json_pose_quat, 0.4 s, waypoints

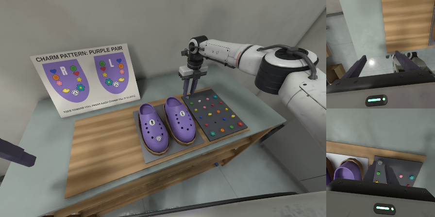R 635 -213 875, 0 0 -100, 22 -98 0, 33. L 271 369 1022, 0 0 -100, 22 -98 0, 110. Base. Head -7 49. Camera 147 -9 1334, 65 -8 -76, -12 -99 0
{"right": {"position": [0.635, -0.213, 0.875], "rotation": [0.001, 0.994, 0.111, -0.002], "gripper": 0.033}, "left": {"position": [0.271, 0.369, 1.022], "rotation": [0.000, -0.994, -0.112, 0.000], "gripper": 0.110}, "base": [0.000, 0.000, 0.000], "head": [-0.122, 0.859]}

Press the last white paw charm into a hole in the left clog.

{"right": {"position": [0.634, -0.212, 0.872], "rotation": [0.002, 0.994, 0.110, -0.001]}, "left": {"position": [0.271, 0.368, 1.022]}, "head": [-0.123, 0.859]}
